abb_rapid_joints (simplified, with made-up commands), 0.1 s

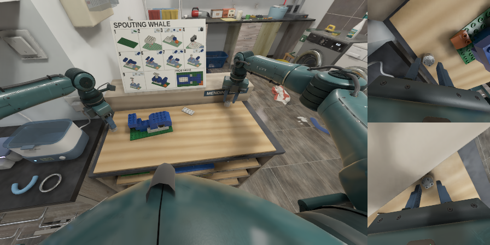R joints 85 36 -92 52 -90 84 -139, 605 -325 53, 0 0 -100, -41 -91 0, 38. L joints 87 48 -95 89 88 -83 -4, 510 268 57, 0 0 -100, -71 -71 0, 41. Torso joints 399. Base. Head -7 48. Camera 107 -10 465, 66 -9 -74, -13 -99 0
T_ROB_R: MoveAbsJ [85.5,35.5,-92.0,52.3,-90.0,83.7,-138.9], v10, fine, tool0;
T_ROB_R: g_MoveTo 38.2;
T_ROB_L: MoveAbsJ [87.4,48.3,-95.0,88.9,88.3,-83.0,-4.1], v10, fine, tool0;
T_ROB_L: g_MoveTo 41.2;
Set_torso [399.0];
Set_base [0.0,0.0,0.0];
Set_head [-7.5,48.1];

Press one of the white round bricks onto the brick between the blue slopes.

T_ROB_R: MoveAbsJ [85.2,34.4,-92.0,50.3,-89.9,83.6,-139.9], v80, fine, tool0;
Set_base [0.0,-0.2,0.0];
Set_head [-7.4,48.0];
